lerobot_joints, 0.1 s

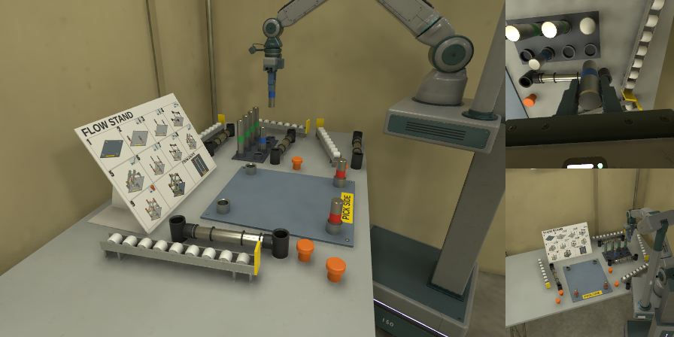R joints -19 46 2 77 -2 57 1, 634 214 993, 0 0 -100, 36 -93 0, 27. Torso joints 590. Base. Camera -97 1253 1227, 56 -70 -43, -78 -63 0
{"j1.pos": -19.0, "j2.pos": 45.9, "j3.pos": 2.5, "j4.pos": 77.5, "j5.pos": -2.3, "j6.pos": 56.6, "j7.pos": 0.8, "grip.pos": 25, "t1.pos": 590.1, "forward.pos": 0.0, "left.pos": 0.0, "turn_left.pos": 0.0}

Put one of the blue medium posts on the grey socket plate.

{"j1.pos": -19.1, "j2.pos": 45.7, "j3.pos": 2.5, "j4.pos": 77.7, "j5.pos": -2.3, "j6.pos": 56.5, "j7.pos": 0.9, "grip.pos": 16, "t1.pos": 590.1, "forward.pos": -9.9, "left.pos": -0.2, "turn_left.pos": 2.4}
